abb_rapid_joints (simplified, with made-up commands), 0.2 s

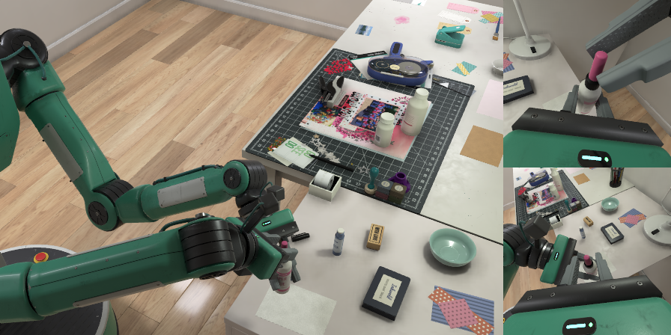R joints 86 2 -67 43 -81 61 -39, 824 114 216, 24 73 -64, 95 -31 0, 32. L joints 47 -13 13 79 18 -78 140, 834 114 129, 70 -50 -51, -59 -81 -1, 31. Torso joints 496. Camera 1062 -438 946, -35 65 -67, 88 48 1
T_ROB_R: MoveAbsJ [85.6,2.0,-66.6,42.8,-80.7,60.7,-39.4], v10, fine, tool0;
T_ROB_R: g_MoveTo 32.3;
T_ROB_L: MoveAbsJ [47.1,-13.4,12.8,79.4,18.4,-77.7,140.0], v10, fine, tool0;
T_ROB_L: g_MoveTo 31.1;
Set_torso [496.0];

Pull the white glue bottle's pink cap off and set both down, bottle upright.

T_ROB_R: MoveAbsJ [85.6,2.1,-66.6,43.0,-80.7,60.7,-39.2], v10, fine, tool0;
T_ROB_R: g_MoveTo 0.3;
T_ROB_L: g_MoveTo 0.0;
